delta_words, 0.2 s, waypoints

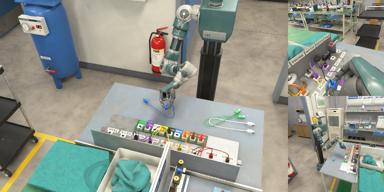R 66 1024 1018, -8 77 -63, -99 0 13, 5, tips 14 33 124, 16 61 125, 6 45 63, -10 43 56, -22 42 51. Base. Camera 2003, -4 68 73, 100 5 0

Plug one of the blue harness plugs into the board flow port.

R right 35 down 37 near 44 tipnear 2 cw 9 close 5t501513496i502488496m500499500r500500501l501500500 B500500500
